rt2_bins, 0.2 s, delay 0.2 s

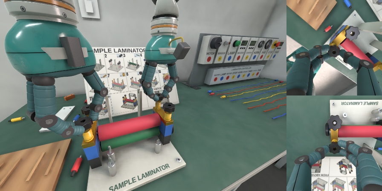R 462 -47 146, -2 -1 -100, -38 92 0, 19, tips 0 -19 145, 12 16 146, -12 18 146. L 344 112 146, 1 1 -100, 86 -51 0, 19, tips 0 20 145, 12 -18 146, -12 -15 146. Base. Head 0 26. Camera 201 0 267, 90 0 -44, 0 -100 0

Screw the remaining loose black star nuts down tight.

0 128 128 128 127 128 40 245 128 128 128 128 128 128 128 128 128 127 129 127 128 128 43 246 128 128 128 128 128 128 128 128 128 128 128 128 128 128
